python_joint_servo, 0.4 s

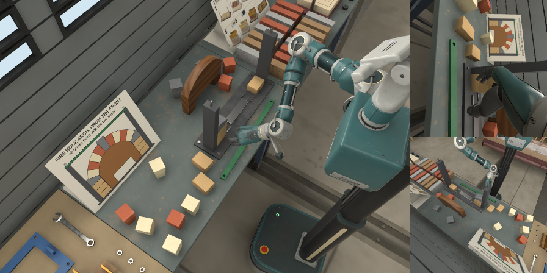R joints 67 39 -122 124 -3 -76 65, 413 -85 96, 34 -40 -85, 75 66 0, 71, tips 15 4 124, 24 89 125, 6 90 125, -10 41 66, -21 39 60. Torso joints 882. Base. Camera 239 658 1369, 22 -46 -86, -90 -43 1
arm.servo_j([1.176, 0.687, -2.132, 2.158, -0.052, -1.325, 1.131])
arm.gripper.move(0.071)
arm.move_thumb(0.015, 0.004, 0.124)
arm.move_index(0.024, 0.089, 0.125)
arm.move_middle(0.006, 0.090, 0.125)
arm.move_ring(-0.010, 0.041, 0.066)
arm.move_little(-0.021, 0.039, 0.060)
torso.move(0.882)
base.move(0.000, 0.000, 0.000)

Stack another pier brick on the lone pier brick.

arm.servo_j([1.223, 0.455, -2.120, 2.037, 0.017, -1.172, 0.994])
arm.move_thumb(0.015, 0.003, 0.124)
arm.move_little(-0.021, 0.039, 0.059)
